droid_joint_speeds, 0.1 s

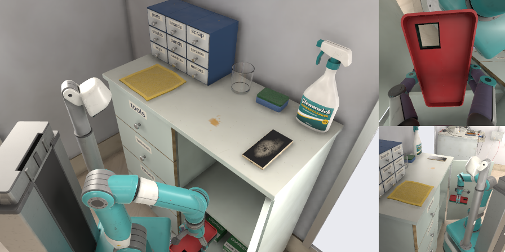R joints -4 -14 129 -22 77 -153, 271 13 531, 0 0 -100, -71 70 0, 73, tips 0 -45 123, 10 42 124, -10 43 123. Torso joints 32. Camera 271 -464 1478, -2 75 -66, 100 2 -1

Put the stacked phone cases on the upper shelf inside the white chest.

[0.00, 0.01, 0.05, 0.03, -0.07, 0.03, 0.45, 0.000, 0.000, 0.000, 0.000, 0.000, 0.000, 0.000, 0.000, 0.000, -0.025]
